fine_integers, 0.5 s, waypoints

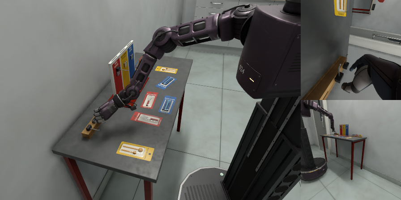R 645 -189 850, 78 -32 -54, 38 92 0, 23, tips 13 14 105, 12 64 105, 5 37 62, -8 34 55, -18 33 50. Base. Camera 454 470 1459, -6 -78 -62, -100 9 -1
64508,-18931,85021,4191,21119,-2265,2331,1251,1442,10476,1235,6392,10512,547,3673,6217,-797,3371,5534,-1766,3301,4974,0,0,0

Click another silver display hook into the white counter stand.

66110,-19734,82349,4204,21146,-2274,1502,1251,2042,10476,1235,5892,10512,545,3658,6172,-795,3370,5465,-1749,3303,4984,-1,3,0
